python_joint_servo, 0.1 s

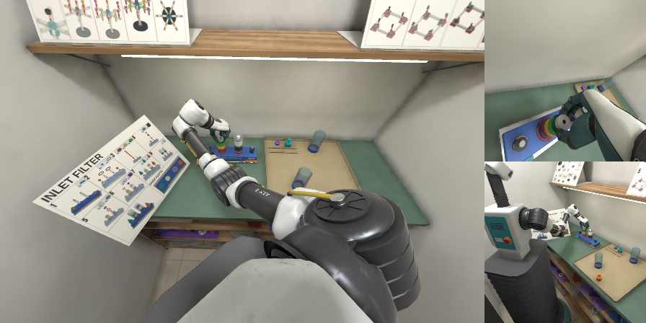R joints 47 -1 57 -38 -100 83, 583 -330 132, 1 0 -100, -1 -100 0, 21, tips 14 28 124, 24 65 125, 6 64 125, -10 43 56, -22 42 51. Torso joints 392. Base. Head -38 50. Camera 59 -50 669, 49 -40 -77, -62 -79 1
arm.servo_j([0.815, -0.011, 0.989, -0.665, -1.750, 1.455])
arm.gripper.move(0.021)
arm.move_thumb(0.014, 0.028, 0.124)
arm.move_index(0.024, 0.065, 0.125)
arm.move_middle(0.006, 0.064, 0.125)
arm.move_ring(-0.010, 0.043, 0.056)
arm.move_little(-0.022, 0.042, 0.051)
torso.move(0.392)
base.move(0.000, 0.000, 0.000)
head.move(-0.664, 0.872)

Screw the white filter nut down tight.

arm.servo_j([0.990, -0.009, 0.664, -0.618, -1.855, 1.842])
arm.gripper.move(0.006)
arm.move_thumb(0.018, 0.042, 0.120)
arm.move_index(0.023, 0.058, 0.123)
arm.move_middle(0.006, 0.058, 0.123)
arm.move_little(-0.021, 0.042, 0.051)
